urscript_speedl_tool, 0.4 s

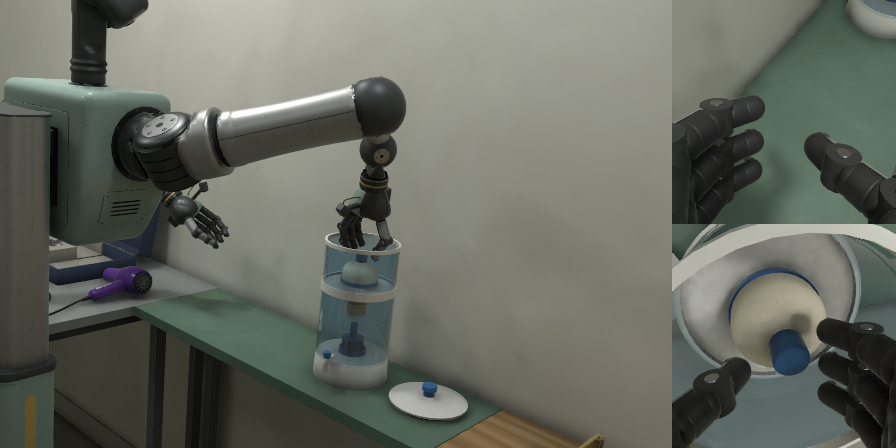R 101 406 1570, -1 97 25, -74 -18 65, 42, tips 0 -30 145, 23 29 147, 0 30 147, -23 29 146. L -274 502 1895, 78 60 -18, -22 0 -98, 25, tips 0 22 145, 23 -21 147, 0 -21 146, -23 -21 146. Camera 1506, 2 22 97, 100 -9 0

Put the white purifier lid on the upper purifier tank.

speedl(in_tool([-0.023, 0.023, -0.123, 0.00, 0.00, 0.00]), a=5) # right
rq_move(168) # right
set_thumb([0.000, 0.000, 0.000]) # right
set_index([0.000, 0.000, 0.000]) # right
set_middle([0.000, 0.000, 0.000]) # right
set_ring([0.000, 0.000, 0.000]) # right
speedl(in_tool([0.000, 0.000, 0.000, 0.00, 0.00, 0.00]), a=5) # left
rq_move(203) # left
set_thumb([0.000, 0.000, 0.000]) # left
set_index([0.000, 0.000, 0.000]) # left
set_middle([0.000, 0.000, 0.000]) # left
set_ring([0.000, 0.000, 0.000]) # left
